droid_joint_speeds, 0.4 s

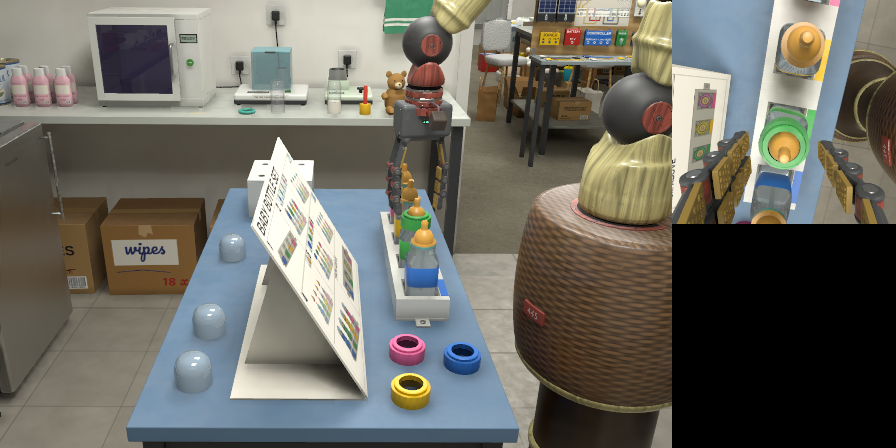R joints 17 -10 34 116 0 39 80, 402 -115 166, 0 0 -100, -99 13 0, 68. Torso joints 249. Base. Camera 924 867 578, -32 -86 -39, -94 35 1

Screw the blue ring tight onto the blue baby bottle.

[-0.35, -0.10, -0.12, 0.00, -0.02, 0.22, -0.24, 0.41, 0.000, 0.000, 0.000, 0.000]
